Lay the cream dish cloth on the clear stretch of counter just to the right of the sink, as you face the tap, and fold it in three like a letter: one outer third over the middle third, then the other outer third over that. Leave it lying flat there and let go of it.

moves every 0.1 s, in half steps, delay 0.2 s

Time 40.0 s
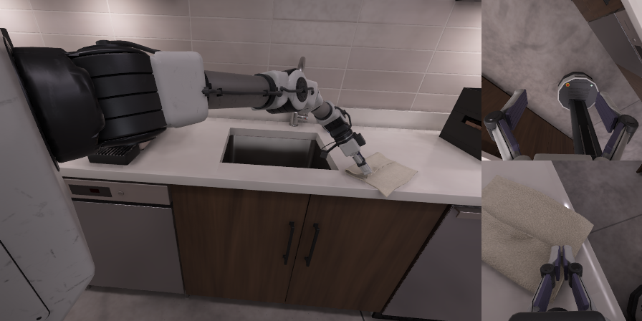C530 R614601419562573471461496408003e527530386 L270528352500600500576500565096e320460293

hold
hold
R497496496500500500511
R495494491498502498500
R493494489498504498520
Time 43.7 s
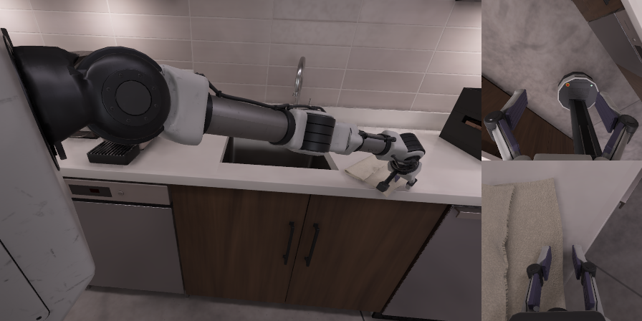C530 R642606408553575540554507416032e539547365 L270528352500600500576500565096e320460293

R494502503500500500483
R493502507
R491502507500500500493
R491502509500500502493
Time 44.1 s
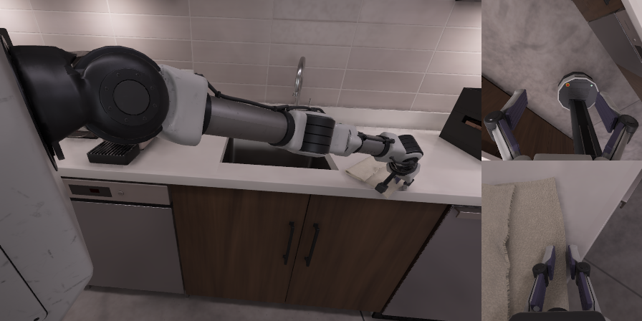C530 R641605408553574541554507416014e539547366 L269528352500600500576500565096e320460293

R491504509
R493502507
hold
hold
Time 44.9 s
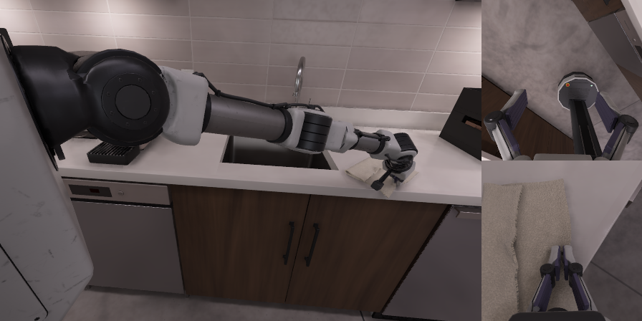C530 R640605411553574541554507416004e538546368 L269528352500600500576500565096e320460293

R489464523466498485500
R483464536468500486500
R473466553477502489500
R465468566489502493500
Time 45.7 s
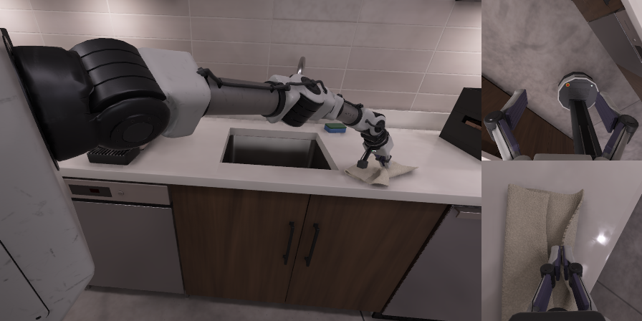C530 R632597428562575521553479418004e533530380 L270528352500600500576500565096e320460293

R447510534495498507500e490494513
R456516512491500509500e491500511
R468516496491500507500
R485508492495500505500
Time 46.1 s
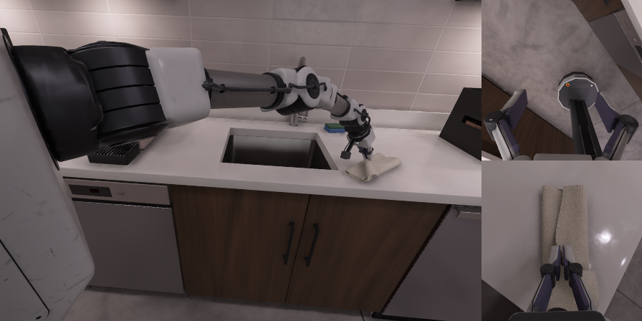C530 R622598439559578521556480419004e531528382 L270528352500600500576500565096e320460293

hold
R497496494500500500500
hold
hold
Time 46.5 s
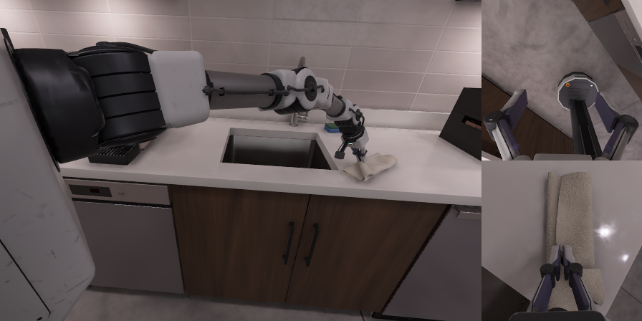C530 R619600438556581518556479420004e531528382 L270528352500600500576500565096e320460293

hold
hold
R496496498507500507510
R494492501516500514520
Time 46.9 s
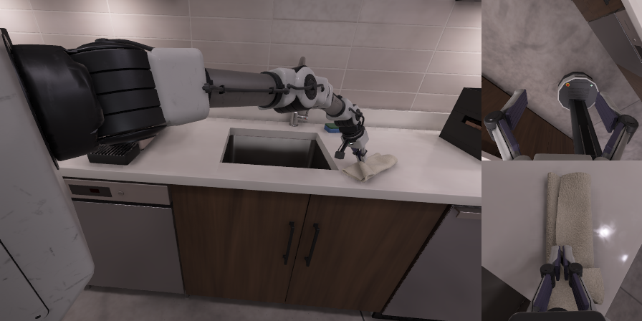C530 R619600438557580518556478420004e531527382 L270528352500600500576500565096e320460293

R496488499522498521500e530486468
R499486494523498523511e533492462
R504484486522496521500e521496475
R506478485518496516500e510494487
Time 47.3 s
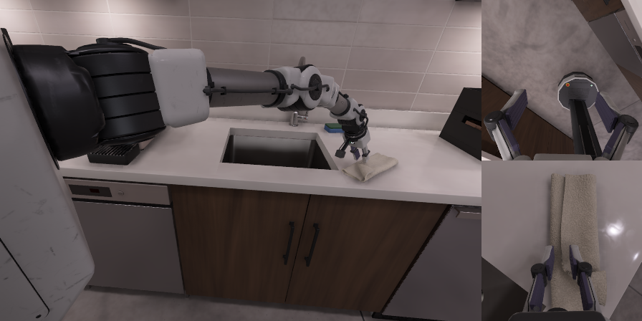C530 R619599439548584527558493419026e536525377 L270529352500600500576500565096e320460293

R506478485516494514500e509492489
R507478479516496514500e512490487
R510480471517496512500e512488483
R511482463517496512500e512486483
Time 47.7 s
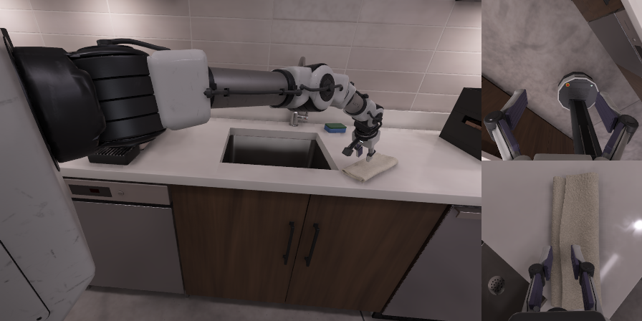C530 R621595437537584539560510421028e538524374 L270528352500600500576500565096e320460293

R507488459519496512500e512486483
R506490454519498512500e512484485
R506494452519500510500e512484483
R504496450519502510500
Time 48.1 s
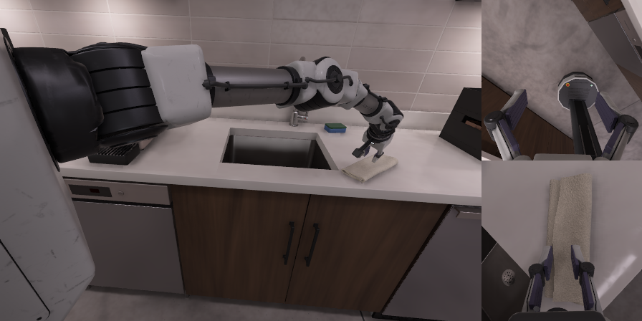C530 R623593430529582549561524424028e541521371 L270528352500600500576500565096e320460293

R502500450521502509500
R503500448521504507500
R502502454520504505500
R500502470512504504500
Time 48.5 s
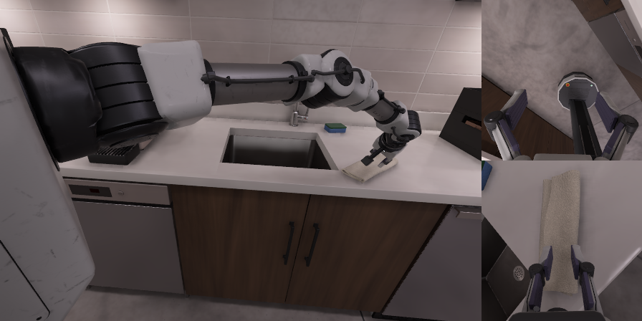C530 R625593420524576560558538428028e543518367 L270528352500600500576500565096e320460293

hold
hold
hold
R498482482502496502518
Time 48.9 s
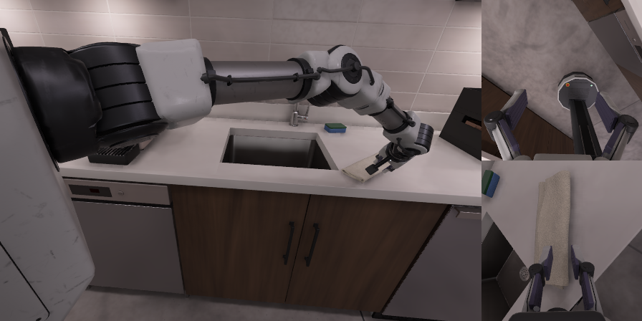C530 R625594416524572565556544430028e544517365 L270528352500600500576500565096e320460293

R501466464501492504540
R503454444501490506540
R502452436499490508540
R501452430499490510525
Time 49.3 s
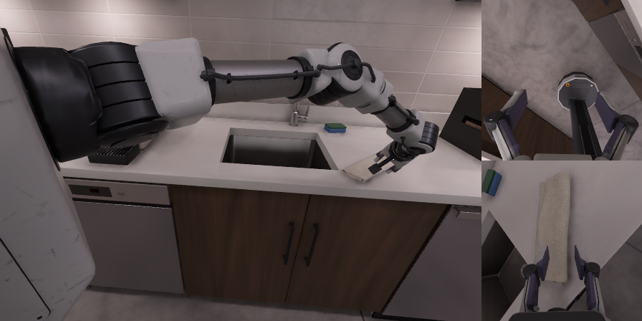C530 R625590412521573566557545432063e545514364 L270528352500600500576500565096e320460293

R501452428499492508500
R501466432497494506500
R499482441496496503500
R499494464
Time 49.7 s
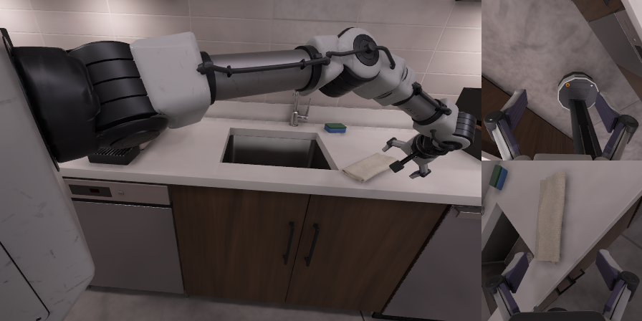C530 R626581398513574566559548435096e548508358 L270528352500600500576500565096e320460293

R498498484
hold
hold
hold
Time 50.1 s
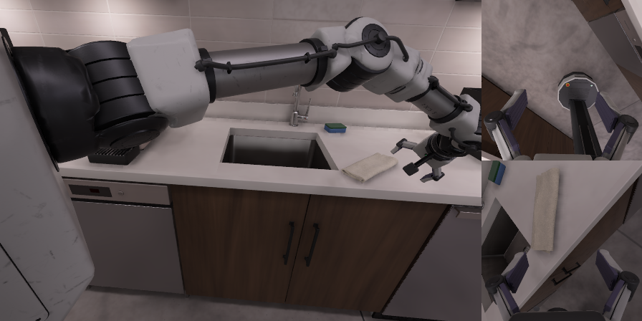C530 R626579392511575565559548435096e548506356 L270528352500600500576500565096e320461293

hold
hold
hold
hold
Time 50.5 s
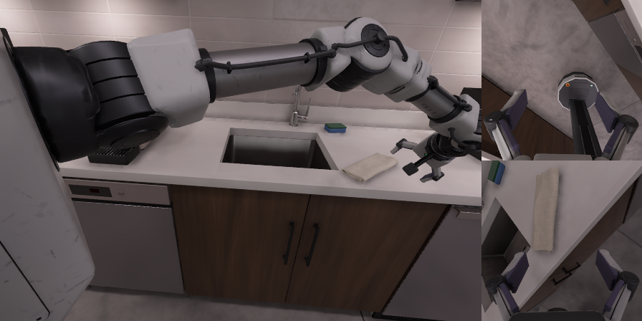C530 R626580392511575565559547435096e548506356 L270528352500600500576500565096e320460293

hold
hold
hold
hold
